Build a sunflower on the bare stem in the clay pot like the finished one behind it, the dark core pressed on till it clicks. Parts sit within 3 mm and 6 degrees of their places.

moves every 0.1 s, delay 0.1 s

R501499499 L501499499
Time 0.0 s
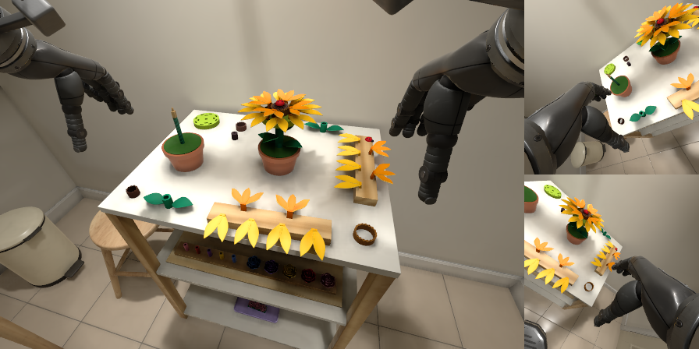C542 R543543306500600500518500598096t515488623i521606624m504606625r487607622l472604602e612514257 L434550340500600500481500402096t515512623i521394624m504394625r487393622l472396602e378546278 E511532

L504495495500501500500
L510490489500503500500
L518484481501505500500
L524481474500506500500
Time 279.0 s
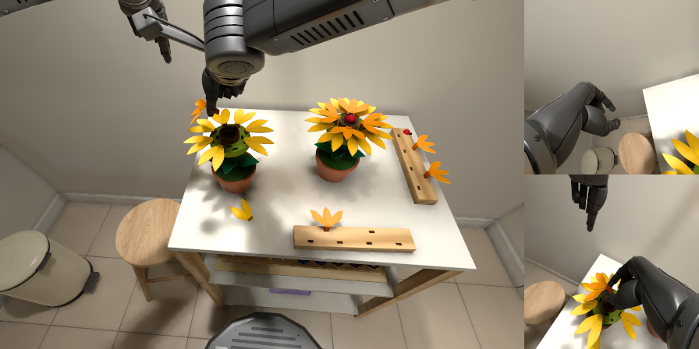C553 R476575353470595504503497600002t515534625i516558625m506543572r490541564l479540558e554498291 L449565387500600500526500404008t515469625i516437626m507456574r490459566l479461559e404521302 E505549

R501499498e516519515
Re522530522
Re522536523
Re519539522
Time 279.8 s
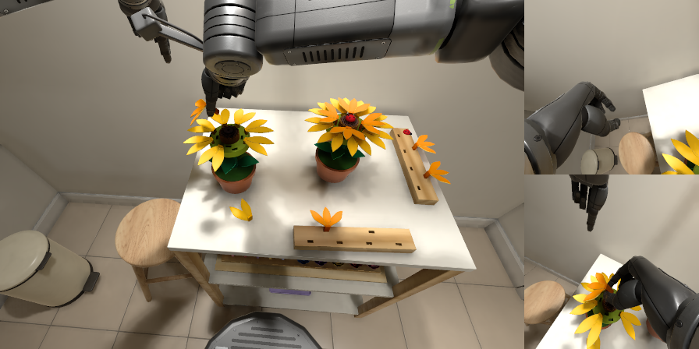C553 R476575352470595504503497600002t515534625i516558625m506543572r490541564l479540558e566520304 L449565387500600500526500404008t515469625i516437626m507456574r490459566l479461559e404521302 E505549

Re504545511
Re499545509
R501499499e499531505
Re498515502
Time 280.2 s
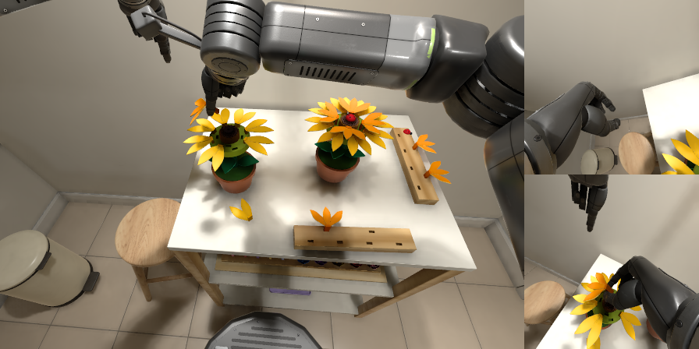C553 R476575352470595504503497600002t515534625i516558625m506543572r490541564l479540558e568538308 L449565387500600500526500404008t515469625i516437626m507456574r490459566l479461559e404521302 E505549

hold
hold
Rt501502500
hold
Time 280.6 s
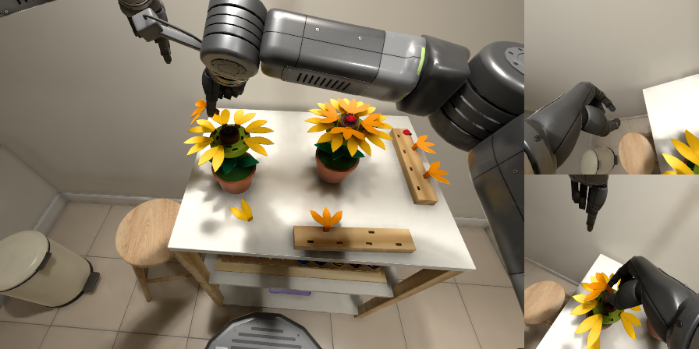C553 R476576353470595504503497600002t515534625i516558625m506543572r490541564l479540558e567542309 L449566387500600500526500404008t515469625i516437626m507456574r490459566l479461559e404521302 E505549

R502490496
R504477492t500502499
R509465484500501500500
R515461473499501500500
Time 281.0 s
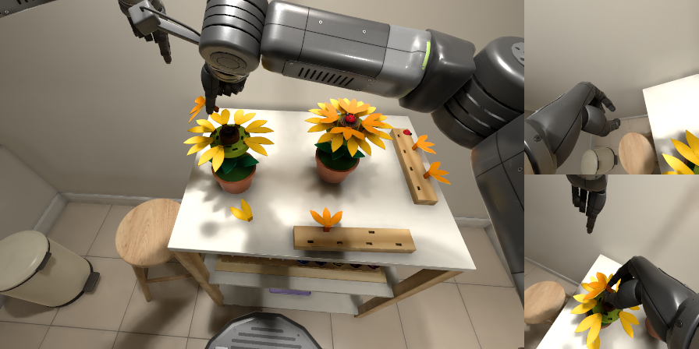C553 R477572351470595504503497600002t515534625i516558625m506543572r490541564l479540558e568540309 L449566387500600500526500404008t515469625i516437625m507456574r490459566l479461559e404521302 E505549

R521462463
R525467458e523479491 Le501501501
R529473456
R532477456
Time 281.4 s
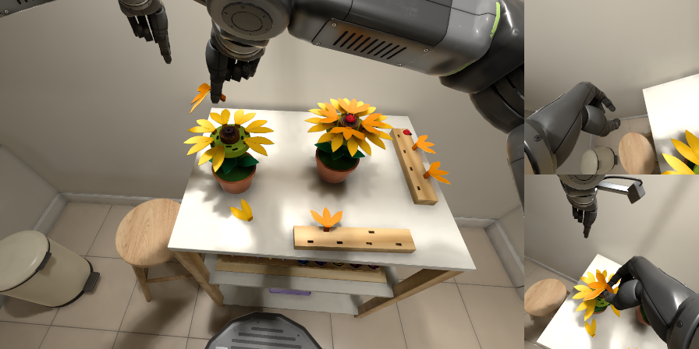C553 R484557338470595504504497600001t515534624i516558625m506543572r490541564l479540558e575532306 L449566387500600500526500404008t515469625i516437625m507456574r490459566l479461559e404521302 E505549

R535482457499500500500
R538486458
R542489459499501500500
R545492461
